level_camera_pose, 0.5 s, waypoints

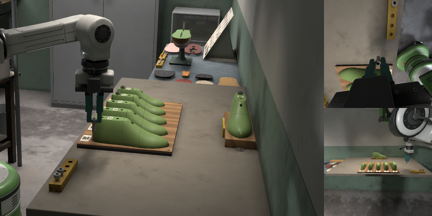R -154 439 1260, 0 100 0, -100 0 -7, 15. Base. Camera 566, 2 31 95, 100 -5 0
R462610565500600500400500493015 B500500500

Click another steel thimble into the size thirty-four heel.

R467606611500600500406500466000
